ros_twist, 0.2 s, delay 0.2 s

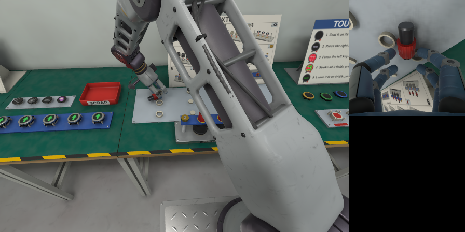R 871 220 35, 10 -41 -91, 85 51 -14, 38, tips 18 -27 147, 18 27 147, -18 27 147, -18 -27 146. Base. Head -4 51. Camera 298 185 546, 63 -4 -78, -7 -100 0

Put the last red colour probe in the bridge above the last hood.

twist: {linear: {x: 0.000, y: 0.000, z: 0.000}, angular: {x: 0.00, y: 0.00, z: 0.00}}
gripper: {position: 0.036}
thumb: {thumb_x: 0.000, thumb_y: 0.010, thumb_z: 0.000}
index: {index_x: 0.000, index_y: -0.012, index_z: 0.002}
middle: {middle_x: 0.000, middle_y: -0.009, middle_z: 0.001}
ring: {ring_x: 0.000, ring_y: 0.005, ring_z: 0.000}
cmd_vel: {linear: {x: 0.000, y: 0.000}, angular: {z: 0.00}}
head: {pan: 0.00, tilt: 0.00}
